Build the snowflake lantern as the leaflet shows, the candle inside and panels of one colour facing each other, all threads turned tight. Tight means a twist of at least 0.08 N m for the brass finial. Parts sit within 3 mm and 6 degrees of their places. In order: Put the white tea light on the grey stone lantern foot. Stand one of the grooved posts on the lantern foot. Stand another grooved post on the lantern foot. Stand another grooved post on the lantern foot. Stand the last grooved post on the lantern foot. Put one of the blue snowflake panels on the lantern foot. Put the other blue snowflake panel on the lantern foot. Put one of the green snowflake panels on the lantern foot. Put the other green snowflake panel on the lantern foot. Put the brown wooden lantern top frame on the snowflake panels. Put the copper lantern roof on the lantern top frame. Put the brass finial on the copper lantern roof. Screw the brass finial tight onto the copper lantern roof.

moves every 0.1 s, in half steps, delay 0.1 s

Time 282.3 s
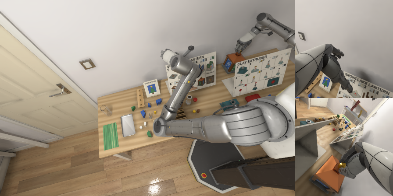C559 R660716472500600500405500469015t516532634i527564636m508565635r489547560e700653399 L518649407535572559579511439104t509510633i525388635m507387635r489387631e495679304

R499500497t501531488
Rt501531488
R500498496t501531488
R500500496t501531488
Rt501531488
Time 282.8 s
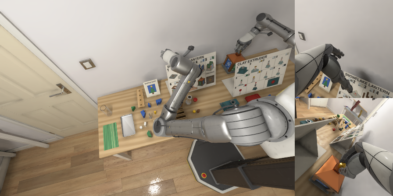C559 R660717472500600500405500469015t516532634i527564636m508565635r489547560e700653399 L518649407535572559579511439104t509510633i525388635m506387635r489387631e495679304

R499500497t502531488
R499502497t502531488
R499502497t502531488
R500502496t502531488
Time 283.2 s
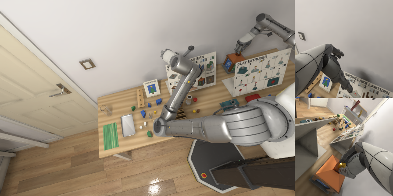C559 R660718472500600500405500469015t516532634i527564636m508565635r489547560e699654399 L518649407535572559579511439104t509510633i525388635m507387635r489387631e495679304

R500502496t502531488
R500502496t502531488
Rt502530488
Rt502531488
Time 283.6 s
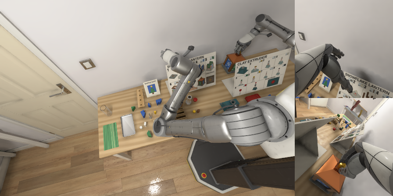C559 R660719472500600500405500469015t516532634i527563636m508565635r489547560e699654399 L518649407535572559579511439104t509510633i525388635m506387635r489387631e495679304

Rt502531488i497486495
Rt502531488
R499498497500506500500t502529489i497487495
R499498497500526500500t501527490i497488495m498485492
R500498496500552500500t501526491i497489496
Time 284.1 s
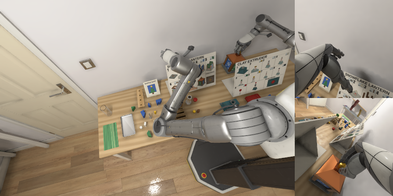C559 R660719472500600500403500477015t516532634i527563636m508564635r489547560e701655397 L518649407536572559579511439104t509510633i525388635m507387635r489387631e495679304

R502498496501578498500t501525492i497490496m498486493
R502498496500598500500t501524492
R500498496502606501500t501523493m500487494
R498498495504608502500t501523493i497491497e522566424
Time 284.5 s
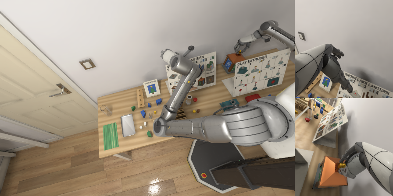C559 R661719472501600499405501533015t515532634i526563635m506564634r489547560e711663386 L518649407536572559579511439104t509510633i525388635m506387635r489387631e495679304

R496498496504606502500t501523493
R497498496502608501500t501523492i498491497m499488494
R496498498503608499500t501523493e427576459
R496498498504608497500t501523493
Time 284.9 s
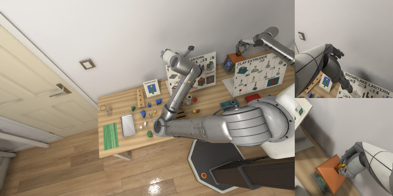C559 R661719472499600499456501590016t515532634i526564636m507564635r489547560e712677372 L518649407535572559579511439104t509510633i525388635m506387635r489387631e495679304

R496498496502608496500t501523493
R497498496501608498500t501523493
R496498498501608498500t501522493
R496498498500604496500t500522493
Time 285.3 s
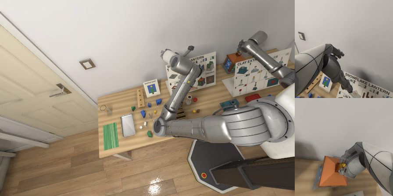C559 R661719472498600500542501591016t515532634i526564636m507564635r489547560e684689369 L518649407535572559579511439104t509510633i525388635m506387635r489387631e495679304

R497498496500586496500t500522493
R497498496499562497500t500516495i498493498m500491496e436480533
R497498496499534497500t500505499i499498499m500497499
R500498496t500499500i500501500m500501500
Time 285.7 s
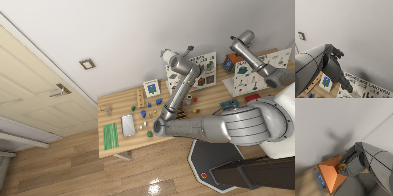C559 R660719472499600500578501563016t515532634i526564636m507565635r489547560e672688373 L518649407535572559579511439104t509510633i525388635m507387635r489387631e495679304

hold
Rt500499500
Ri500501500m500500499
Rt500497500i500503500m500503500
Ri500503500m500503500
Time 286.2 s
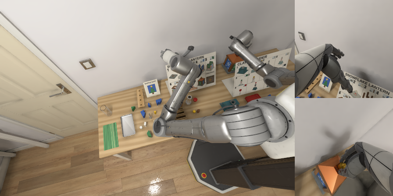C559 R660719472500600500579500561021t515530635i526566636m507567635r489547560e670687374 L518649407535572559579511439104t509510633i525388635m507387635r489387631e495679304

Ri500503500m500503500
Rt500500499i500502499
R501498498500496500500m500502500
R501498498500474500500t500498500i499505500m500505500r500498505
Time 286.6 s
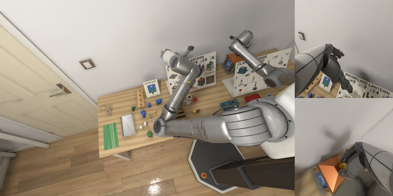C559 R660719472500600500579500561026t515528634i527570635m507571635r489547560e670687374 L518649407535572559579511439104t509510633i525388635m507387635r489387631e495679304

R501498498500450500500t500498500r500497507
R504498497500424500500t500499500m500502500r500497507
R504498497499406502500i500501500r500499506e598502475
R505498498501398503500
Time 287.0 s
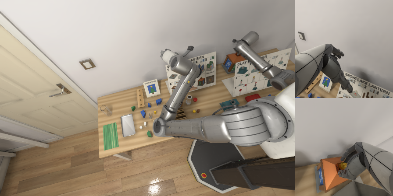C559 R660719472501600499547500588032t515526634i526575636m507575635r489543568e679689371 L518649407536572559579511439104t509510633i525388635m507387635r489387631e495679304

R503496499501396503500r500500503
R501496498501396503500
R501496498501396503500
R503496499500396504500
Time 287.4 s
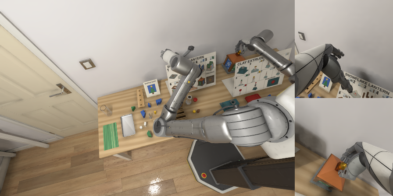C559 R660719472502600500473501596032t515526634i526575636m507574635r489543571e701685369 L518649407536572559579511439104t509510633i525388635m507387635r489387631e495679304

R503496499498396504500
R504496497498396504500
R503494499500398504500e498430571
R501492498500396504500
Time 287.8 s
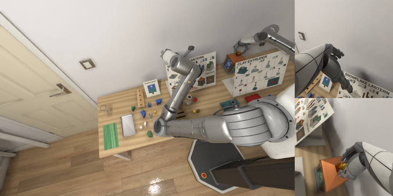C559 R661719472501600500410501543032t515526634i526575636m507574635r489543571e715666382 L518649407535572559579511439104t509510633i525388635m507387635r489387631e495679304

R498492499498400504500
R498492499499418502500
R497494496497440501500
R500494496498466499500
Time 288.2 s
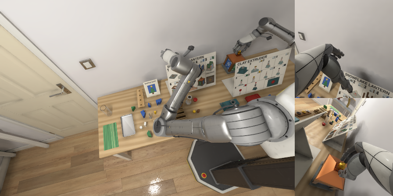C559 R660719472500600501401500488032t515526634i526575636m507574635r489543571e707657393 L518649407535572559579511439104t509510633i525388635m507387635r489387631e495679304

hold
hold
R500498496
hold
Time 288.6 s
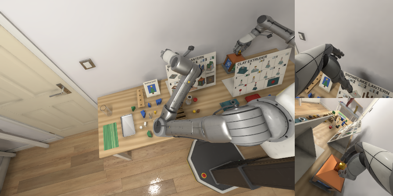C559 R660719472500600500402500479032t515526634i526575636m507574635r489543571e703655397 L518649407535572559579511439104t509510633i525388635m506387635r489387631e495679304

hold
hold
R497498496
hold
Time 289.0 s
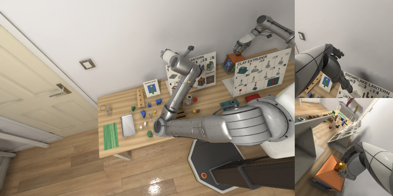C559 R660719472500600500402500479032t515526634i526575636m507574635r489543571e702655397 L518649407535572559579511439104t509510633i525388635m506387635r489387631e495679304

R499498497
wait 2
R502498496
R504498496i500499500
Rt500503501i500495500m500497501
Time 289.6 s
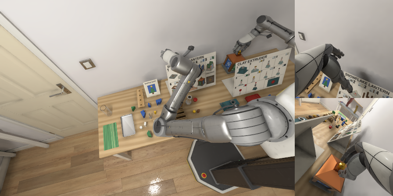C559 R660719472500600500402500479032t515526634i526575636m507574635r489543571e702655397 L518649407535572559579511439104t509510633i525388635m506387635r489387631e495679304

Rt501504501i500494500m500496501
Rt501504500i500494500m500495500
Rt501506500i500494500m500494500
Rt501505500i500494500m500494500
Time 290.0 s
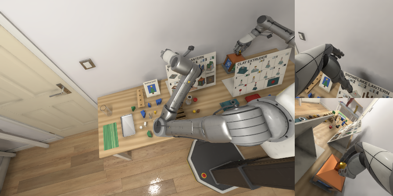C559 R661719472500600500402500479024t515530635i526569636m507571636r489543571e702655397 L518649407535572559579511439104t509510633i525388635m506387635r489387631e495679304

Rt500500499i500499500m500495500
Rt500503499i499497499m500499499
Rt501512497i499494498m500496498r500500498
Rt502521494i498490497m500493496r500500497
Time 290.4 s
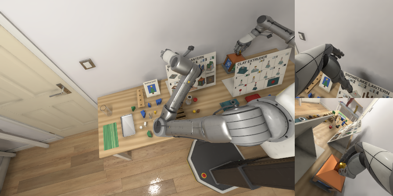C559 R661719472500600500402500479019t515531634i526566636m507567636r489543571e702655397 L518649407535572559579511439104t509510633i525388635m506387635r489387631e495679304

Rt502524493i498488496m500490496r500500497
R500498496t502522493r500500497
Rt502522493m499490496r500500497
R499500497500514500500t502522493i498487496r500500497
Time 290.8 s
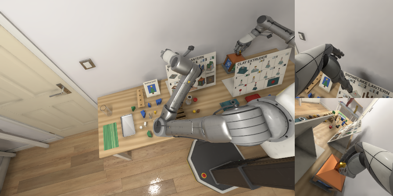C559 R661719472500600500402500479016t516533634i526566636m507566635r489543568e702655397 L518649407535572559579511439104t509510633i525388635m506387635r489387631e495679304

R499500497500538500500t502522493r500500497
R500500496502566501500t502522493r500501497
R503500495502590501500t502522493i497488496r500501497
R502500496502604501500t502522492
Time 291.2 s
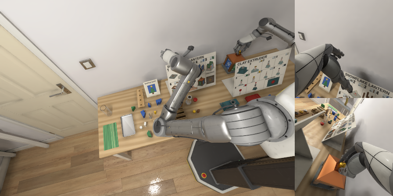C559 R661719472500600500400501505016t516533634i527565636m506565635r489544564e709659390 L518649407536572559579511439104t509510633i525388635m507387635r489387631e495679304

R499500497502606501500t502522492r500501498e525562428
R497500496502606501500t502522492
R497500496502608501500t502522493m500491496r500501499e460580442
R496500498503608499500t502522493r499502499
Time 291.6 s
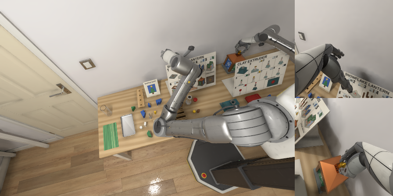C559 R661719472500600499439501579016t516533634i526566636m506565635r489545561e713675373 L518649407535572559579511439104t509510633i525388635m507387635r489387631e495679304

R497498496503608499500t502522493
R497498496503608499500t502522493
R499500497501608498500t502522492
R498498499500608496500t502522493
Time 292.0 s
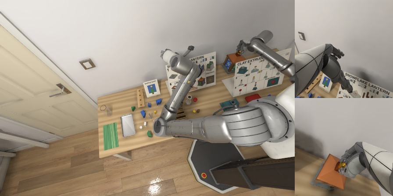C559 R661719472498600499503501600016t516533634i526565636m507565635r488547560e699686368 L518649407535572559579511439104t509510633i525388635m507387635r489387631e495679304

R496498498500608496500t502522493
R497498496500596496500t502522493e397488540
R497498496499576497500t501521493i498488496m500492497
R499498497499550497500t501510497i499494498m500496498
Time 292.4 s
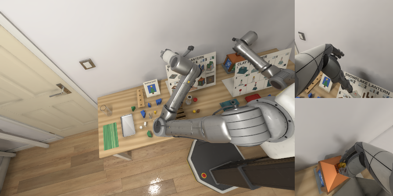C559 R661719472498600500571501570016t516533634i526565636m507565635r488547560e676688373 L518649407535572559579511439104t509510633i525388635m506387635r489387631e495679304

R499498497499522497500t500499500i499500500m499500500
Ri500501500m500501500
Ri500501500
Rt500500499i500501500m500501500
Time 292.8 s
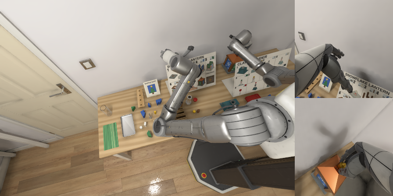C559 R660719472499600500585500553020t515531634i526567636m506567635r488547560e669686376 L518649407535572559579511439104t509510633i525388635m506387635r489387631e495679304

Rt500499500i500501500m500501500
Rt500497500i499503500m500503500
Rm500503499
Rt500499500
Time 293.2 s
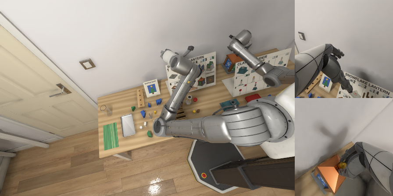C559 R660719472500600500585500553022t515530634i526569636m507569636r488547560e669686376 L518649407535572559579511439104t509510633i525388635m506387635r489387631e495679304

Rt500501500m500500499
R504498497500486500500t500498500i500505499m500503500r500498505
R504498497500462500500m500504501r501497507
R503498499500434500500r501497507
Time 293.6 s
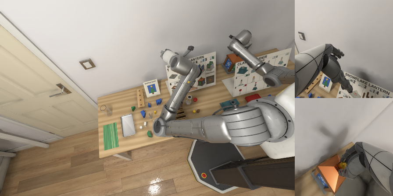C559 R660719472500600500583500556026t515529634i525571636m506571635r488546561e670686376 L518649407536572559579511439104t509510633i525388635m507387635r489387631e495679304

R503498499502410501500i500501500r500499506e593510471
R504498497502398501500
R504498497501394503500r500500503
R501498498501392503500
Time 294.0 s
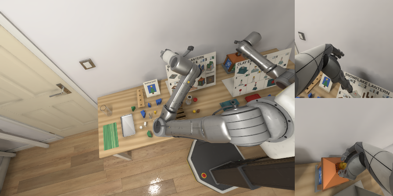C559 R660719472501600500527500596032t515527634i525575635m506575636r489544570e693688369 L518649407536572559579511439104t509510633i525388635m506387635r489387631e495679304

R501498498501392503500
R502496496500394504500
R501494498500394504500
R503494499500394504500
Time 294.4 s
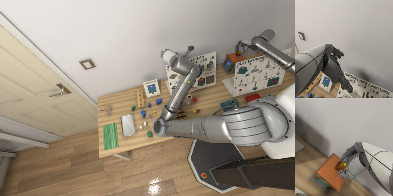C559 R660720471501600500460501591032t515527634i525575635m506575636r489544571e709680370 L518649407536572559579511439104t509510633i525388635m506387635r489387631e495679304

R503496499498394504500
R503494499498394504500
R500492500499394502500
R498492499499406502500
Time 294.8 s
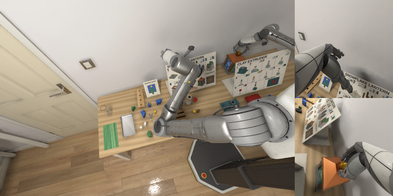C559 R661720472501600500404501527032t515527634i525575635m506575636r489544571e713660388 L518649407535572559579511439104t509510633i525388635m507387635r489387631e495679304

R499492497498424504500
R498492495499450502500
R500494496
R500496496498496499500
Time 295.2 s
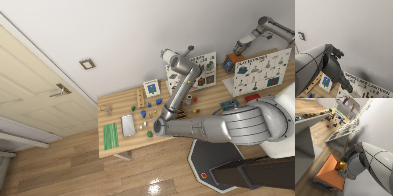C559 R661719472499600501402499481032t515527634i525575635m506575636r489544571e705654396 L518649407535572559579511439104t509510633i525388635m506387635r489387631e495679304

hold
hold
hold
R499496497
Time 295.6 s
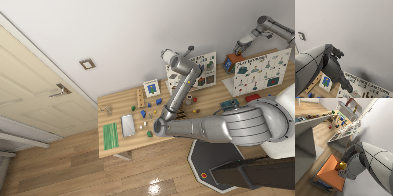C559 R661719472499600500402499480032t515527634i525575635m506575636r489544571e704654397 L518649407535572559579511439104t509510633i525388635m507387635r489387631e495679304

Rt500502500i500498500m500497500
Rt501505500i500495500m500495500
R499496497m500495500
Rt501504500i500495500m500495500
